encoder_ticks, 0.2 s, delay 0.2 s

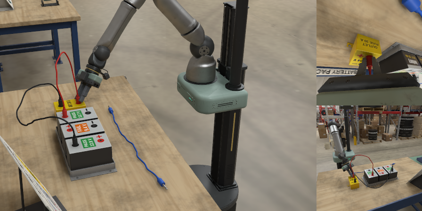R joints 14 34 16 110 80 12 -109, 650 63 930, 56 32 -76, -50 86 0, 16. Torso joints 520. Base. Camera 939 1844 1824, -31 -83 -46, -94 34 0
2208,2440,2232,3299,2957,2185,802,16,520,0,0,2048

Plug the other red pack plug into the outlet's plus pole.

2208,2440,2232,3299,2958,2185,802,42,520,0,0,2048
